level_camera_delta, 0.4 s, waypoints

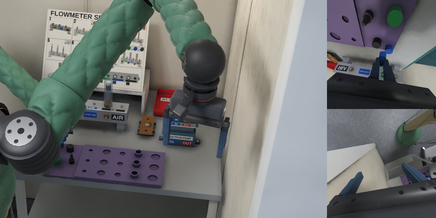R 113 707 958, 0 100 0, -96 0 28, 110. L -288 1188 1639, 9 82 57, -99 0 15, 11. Base. Camera 1272, 4 54 84, 100 -7 0

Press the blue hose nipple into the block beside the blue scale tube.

R500500501500500500500 L569433614500494500489 B500500500
